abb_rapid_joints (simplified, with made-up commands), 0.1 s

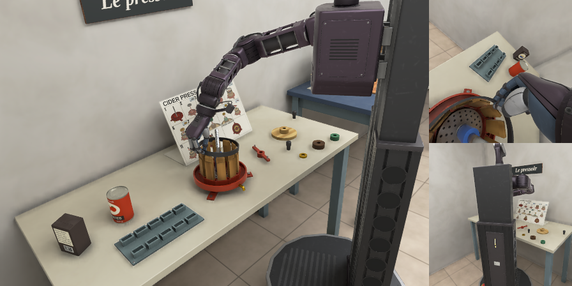R joints 74 11 -99 94 57 -55 33, 441 123 150, -6 -14 -99, 51 84 -15, 0, tips 13 34 104, 19 43 104, 5 44 104, -9 35 47, -18 35 43. Torso joints 668. Base. Camera 48 983 670, 33 -82 -47, -94 -34 -8
MoveAbsJ [74.5,11.0,-99.1,94.3,57.1,-55.4,33.3], v10, fine, tool0;
g_MoveTo 0.0;
Set_thumb [12.7,34.3,103.6];
Set_index [18.6,43.4,104.0];
Set_middle [5.4,44.1,104.1];
Set_ring [-8.6,35.2,46.9];
Set_little [-18.4,35.4,42.6];
Set_torso [667.6];
Set_base [0.0,0.0,0.0];

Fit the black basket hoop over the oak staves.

MoveAbsJ [74.3,9.5,-99.5,92.2,58.0,-56.2,32.7], v100, fine, tool0;
Set_thumb [19.6,71.9,77.1];
Set_index [15.7,26.1,94.4];
Set_middle [3.2,26.1,92.0];
Set_ring [-8.8,34.5,47.4];
Set_little [-18.1,35.4,42.5];
Set_base [0.1,0.1,0.0];
